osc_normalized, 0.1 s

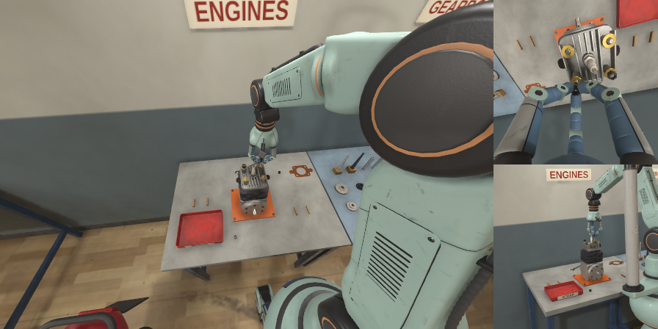R 447 87 287, 0 0 -100, 70 71 0, 7, tips 0 -12 146, 10 6 147, -9 6 146. Base. Head -8 50. Camera 47 199 744, 64 -9 -77, -14 -99 0

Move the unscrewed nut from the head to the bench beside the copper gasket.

[0.035, -0.054, 0.059, 0.000, 0.000, 0.000, 1.00, 0.000, -0.008, 0.004, 0.000, 0.000, 0.000, 0.000, 0.000, 0.000, 0.000, 0.000, 0.000, 0.000, 0.000]
